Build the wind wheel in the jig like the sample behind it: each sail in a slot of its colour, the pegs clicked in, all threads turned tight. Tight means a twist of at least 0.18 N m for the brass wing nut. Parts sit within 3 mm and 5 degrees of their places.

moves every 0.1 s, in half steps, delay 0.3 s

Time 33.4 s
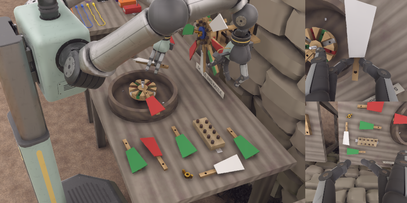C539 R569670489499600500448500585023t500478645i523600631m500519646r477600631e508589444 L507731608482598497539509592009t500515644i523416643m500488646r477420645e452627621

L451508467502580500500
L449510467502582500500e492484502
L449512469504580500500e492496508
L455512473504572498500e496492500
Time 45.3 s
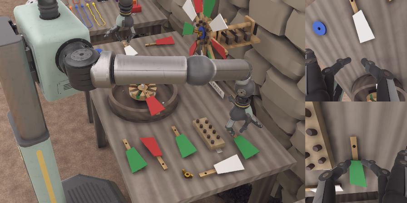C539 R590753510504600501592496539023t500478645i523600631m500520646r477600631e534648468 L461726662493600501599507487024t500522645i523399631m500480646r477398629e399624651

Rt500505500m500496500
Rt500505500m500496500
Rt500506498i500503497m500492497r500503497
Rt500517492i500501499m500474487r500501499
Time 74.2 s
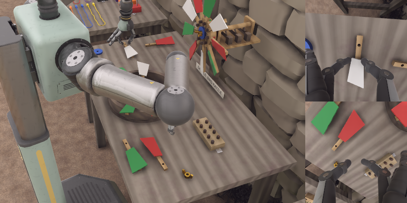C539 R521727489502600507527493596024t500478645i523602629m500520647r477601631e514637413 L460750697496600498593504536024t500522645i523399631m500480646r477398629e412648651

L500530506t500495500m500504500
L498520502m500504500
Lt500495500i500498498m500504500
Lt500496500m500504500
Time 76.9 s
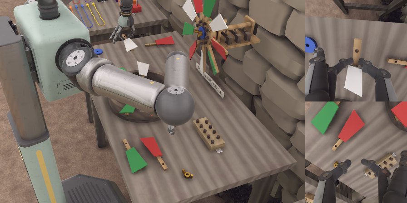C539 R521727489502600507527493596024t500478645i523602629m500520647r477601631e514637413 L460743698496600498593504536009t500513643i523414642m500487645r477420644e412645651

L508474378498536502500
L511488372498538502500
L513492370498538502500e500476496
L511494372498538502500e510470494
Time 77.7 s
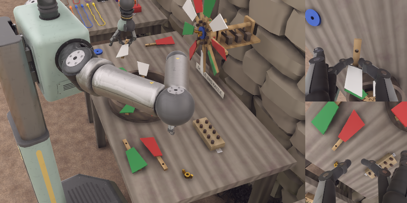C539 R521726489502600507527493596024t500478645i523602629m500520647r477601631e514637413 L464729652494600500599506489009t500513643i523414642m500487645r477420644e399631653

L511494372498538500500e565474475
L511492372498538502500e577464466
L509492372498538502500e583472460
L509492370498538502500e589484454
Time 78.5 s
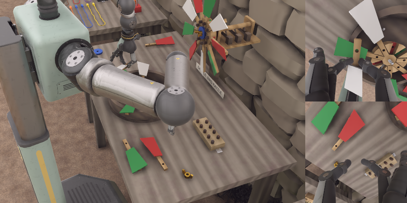C539 R521727488502600507527493596024t500478645i523602629m500520647r477601631e514637413 L469726592493600503574507433009t500513643i523414642m500487645r477420644e430621639

L506538404498528500500
L503548442500518500500
L500546480
L498528498
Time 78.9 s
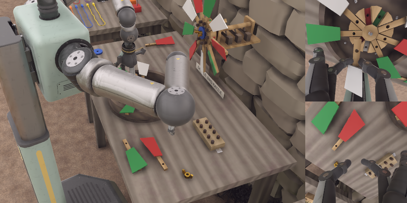C539 R521727488502600507527493596024t500478645i523602629m500520647r477601631e514637413 L471728569493600505556508418009t500513643i523414642m500487645r477420644e445621626

L496508502
hold
hold
hold
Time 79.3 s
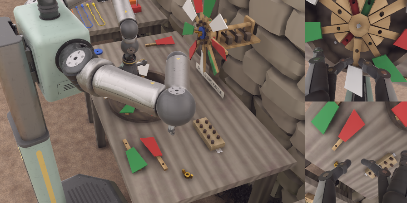C539 R521727489502600507527493596024t500478645i523602629m500520647r477601631e514637414 L472736564493600505552508415009t500513643i523414642m500487645r477420644e453628620

hold
L498500504
hold
hold
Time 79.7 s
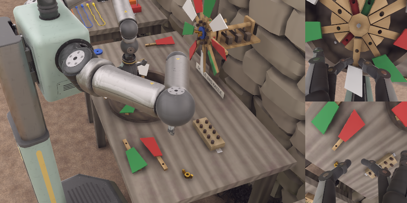C539 R521727488502600507527493596024t500478645i523602629m500520647r477601631e514637413 L472736564493600505552508415009t500513643i523414642m500487645r477420644e453628620

hold
L498506500498500500500
L498516500
L496520500
L496518500t500478489i500498499m500535479r500501500
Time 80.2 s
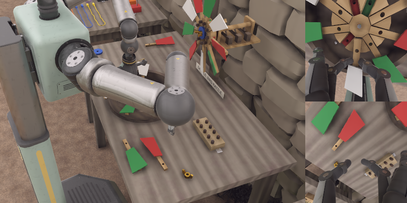C539 R521727488502600507527493596024t500478645i523602629m500520647r477601631e514637413 L472737564493600505552508415009t500513643i523413642m500487645r477420644e453629620

L498516502t500492497i500499500m500513495
L500512502t500501500m500500501r500499500
L500506502m500499500r500499500
hold
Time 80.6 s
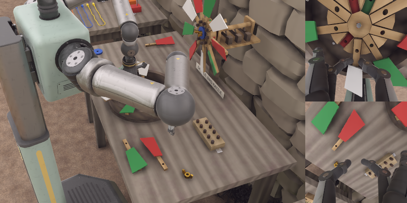C539 R521727488502600507527493596024t500478645i523602629m500520647r477601631e514637413 L472741564493600504552507415009t500514644i523413641m500487646r477421645e454632620

Lt500501500m500500499
Lt500503500i500498499m500498499r500499499
Lt500504499m500497499
Lt500503500
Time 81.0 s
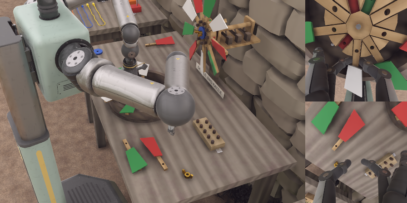C539 R521727488502600507527493596024t500478645i523602629m500520647r477601631e514637413 L472742565493600504552507415015t500516644i523414642m500484646r477420645e454633620

Li500494496m500498500r500491495
Lt500502501i500490492m500499501r500485491
L498494500t500502501i500490493m500499501r500485490
L498466500t500502501i500492494r500488491
L496440506500494500500i500493494r500492494
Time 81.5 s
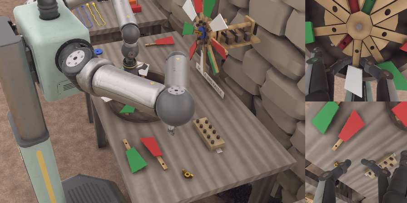C539 R521727488502600507527493596024t500478645i523602629m500520647r477601631e514637413 L472742565493600504552507415020t500519644i523411640m500481645r477417643e454633620

L491448540500464500500i500495496r500495496
L485472574500434500500i500496496r500497498e437484563
L480486594500420500500
L480488596502418498500t500501500
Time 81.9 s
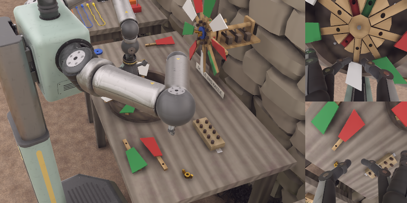C539 R521727488502600507527493596024t500478645i523602629m500520647r477601631e514637413 L472736565493600504553507416023t500521645i523402633m500480646r477400632e452628621

L480490594502416500500
L480492590502418500500
L480492592502418500500
L482490592504418500500e419504540
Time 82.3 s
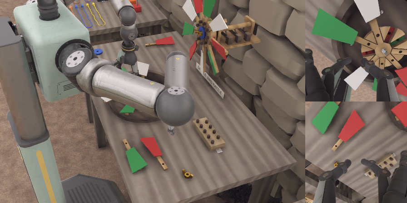C539 R521727489502600507527493596024t500478645i523602629m500520647r477601631e514637413 L469731583492600500590507457023t500521645i523398630m500480646r477398630e436627636

L482490594504416500500e421504532
L482492594502416500500e423508526
L480492592502418500500e430510521
L482490592502418502500
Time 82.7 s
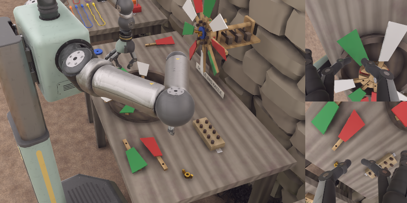C539 R521727488502600507527493596024t500478645i523602629m500520647r477601631e514637413 L465729603493600496598507518024t500522645i523398629m500480646r477398629e417629647

L482490592502418502500
L482492590504418500500
L482492586504422500500
L484494580502428502500
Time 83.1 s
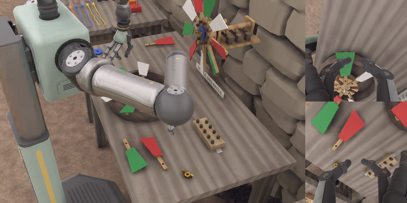C539 R521727488502600507527493596024t500478645i523602629m500520647r477601631e514637413 L461727627496600493562508578024t500522645i523398629m500480646r477398629e397631653

L489498560502446502500e482502502
L491500538502464500500
L496498520502482500500
L496500506500494500500
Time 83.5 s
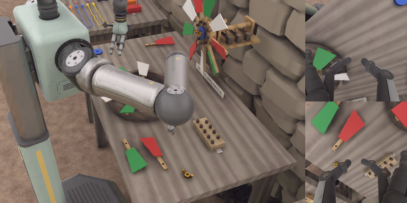C539 R520727489502600507527493596024t500478645i523602629m500520647r477601631e514637413 L458726645499600493510508599024t500522645i523398629m500480646r477398629e388634654

L498500498500500500500
hold
hold
hold
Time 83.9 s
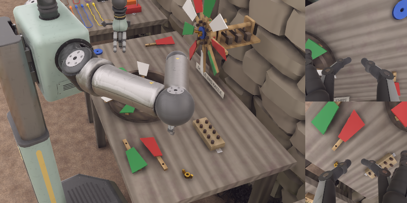C539 R521727488502600507527493596024t500478645i523602629m500520647r477601631e514637413 L457726649500600493497507600024t500522645i523398629m500480646r477398629e387634655

L500498498
L500498496
hold
hold
hold
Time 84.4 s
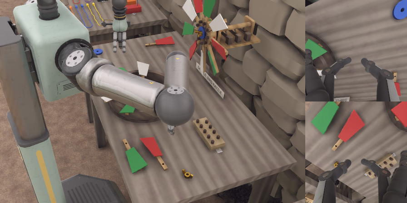C539 R521727489502600507527493596024t500478645i523602629m500520647r477601631e514637413 L458726649500600493498507600024t500522645i523398629m500480646r477398629e387634654

B500503497
B499513487
B498527473
B498541460
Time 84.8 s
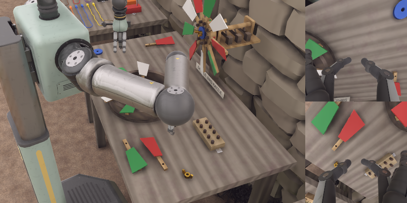C539 R521727488502600507527493596024t500478645i523602629m500520647r477601631e514637413 L458726648500600493498507600024t500522645i523398629m500480646r477398629e387634654

B498552450
B497557445
B497560442
B497558443
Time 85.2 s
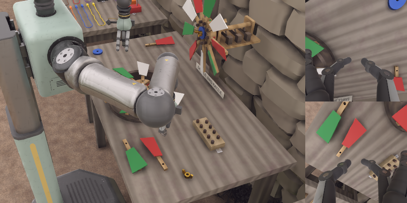C539 R508727488502600507538493592024t500478645i523602629m500520647r477601631e494637415 L464726655499600493510507599024t500522645i523398629m500480646r477398629e395634669

B498552448
B498542457
B498532468
B499518482
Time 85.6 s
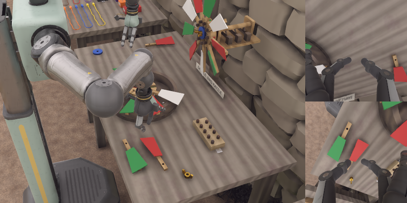C539 R490726493504600506553493585024t500478645i523602629m500520647r477601631e463637422 L474727664498600493526507596024t500522645i523398629m500480646r477398629e409634689

hold
hold
hold
hold
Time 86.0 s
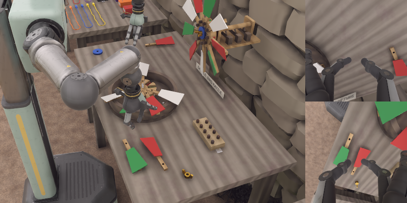C539 R483726495504600506558493581024t500478645i523602629m500520647r477601631e452637426 L479727667497600493532507594024t500522645i523398629m500480646r477398629e415634695

hold
hold
hold
hold
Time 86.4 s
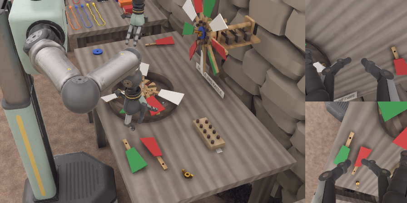C539 R484727494504600506558493581024t500478645i523602629m500520647r477601631e452637425 L479726665497600493532507594024t500522645i523398629m500480646r477398629e415634695

L498498498
hold
R506502494502504502500
R522512480504514506500
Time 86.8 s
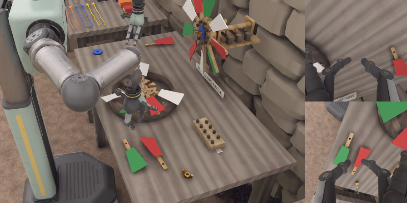C539 R484727494504600506558493581024t500478645i523602629m500520647r477601631e452637426 L479726666497600493532507594024t500522645i523398629m500480646r477398629e415634695

R543530463506526510500
R565554445510538512500
R577572436512544514500
R577576434514544514500
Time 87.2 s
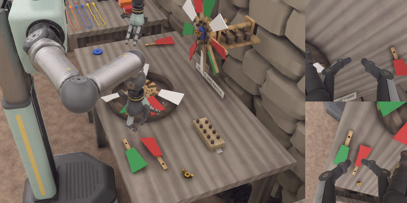C539 R489730490500600508566494575024t500478645i523602629m500520647r477601631e451639425 L479726666498600493532507594024t500522645i523398629m500480646r477398629e415634695

R565568445514538510500
R543554463508526504500
R520534480504514500500
R504514494
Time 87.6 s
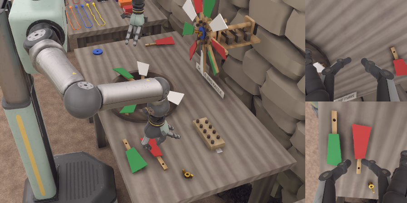C539 R505746477493598519587496550024t500478645i523602629m500520647r477601631e454643426 L479727666497600493532507594024t500522645i523398629m500480646r477398629e415634695

R498502500
R498498502500500500500
hold
hold
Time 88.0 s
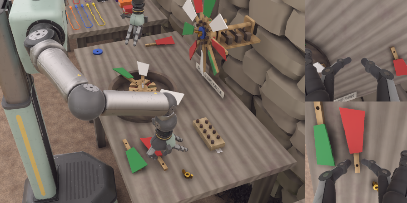C539 R508750475494598521590496544024t500478645i523602629m500520647r477601631e455645427 L479726666497600493532507594024t500522645i523398629m500480646r477398629e415634695

hold
hold
R496498504
hold
hold
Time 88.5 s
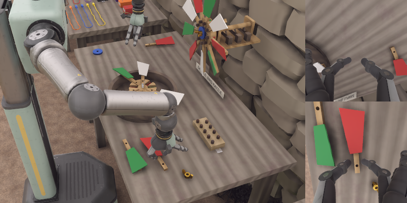C539 R508750475494598521590496544024t500478645i523602629m500520647r477601631e455645427 L479726666497600493532507594024t500522645i523398629m500480646r477398629e415634695

hold
R496516506
R496534510t500502500m500498500r500502498
R496536508t500505500m500495500
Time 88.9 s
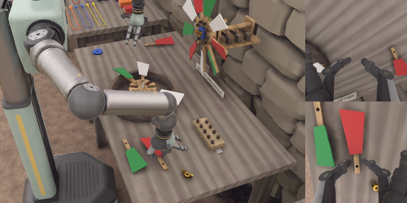C539 R508750475494598521590496544024t500478645i523602629m500520647r477601631e455645427 L479726666497600493532507594024t500522645i523398629m500480646r477398629e415634695

R498526502t500505500
R498514500t500505500m500495500
Rt500505500m500495500
Rt500505500m500495500
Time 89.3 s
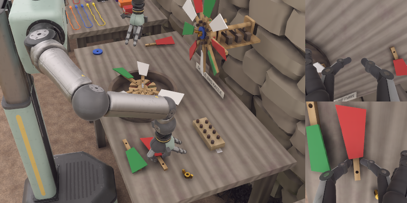C539 R508757477494598521590496544017t500482645i523602629m500516647r477600631e458647428 L479727666497600493532507594024t500522645i523398629m500480646r477398629e415634695

R500504500t500506498i500500501m500491496r500502498
Rt500517492i500496503m500473486r500499500
Rt500528484i500494505m500460472r500496503
Rt500530482i500494505m500458469r500495504
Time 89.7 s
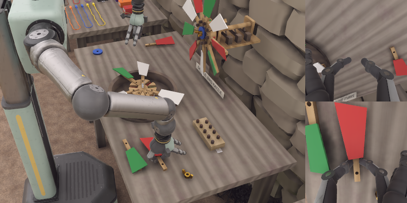C539 R507757477494598521590496544013t500484645i523602629m500514647r477600631e458647429 L479726666498600493532507594024t500522645i523398629m500480646r477398629e415634695

R500498500t500530482i500494505m500457469r500496503
R500478500t500529483i500494505r500497502
R498456500t500527485i500493505m500459472r500498502
R496446502t500522490i500493504m500466480r500498501
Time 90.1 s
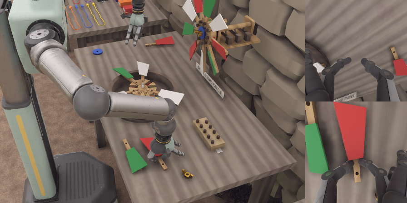C539 R508758477494598521590496544009t500486644i523596635m500513646r477592638e458647429 L479727666497600493532507594024t500522645i523398629m500480646r477398629e415634695

R496450502t500516493i500493504m500474486r500498501
R498468500t500513495i500493504m500478490r500497502
Ri500493504r500496502
Ri500493504r500498501
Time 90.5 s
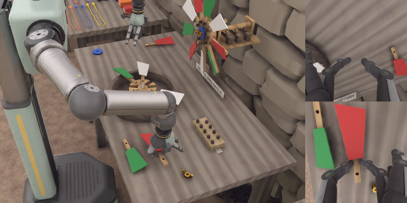C539 R508748477494598521590496544009t500485644i523587640m500513646r477587641e455645426 L479726666497600493532507594024t500522645i523398629m500480646r477398629e415634695

hold
R498494500r500499500
R496472502
R496444506r500498501
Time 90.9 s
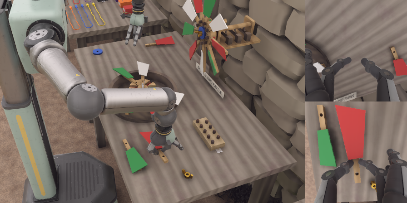C539 R508747477494598521590496544010t500485644i523580644m500513646r477584643e455645426 L479726666497600493532507594024t500522645i523398629m500480646r477398629e415634695

R490420524502494500500i500500499r500497502
R481412546502486498500
R468430575502480498500t500516493m500476488r500498501e516474512
R460458601502474498500t500519491i500499500m500471484r500500499e536476525
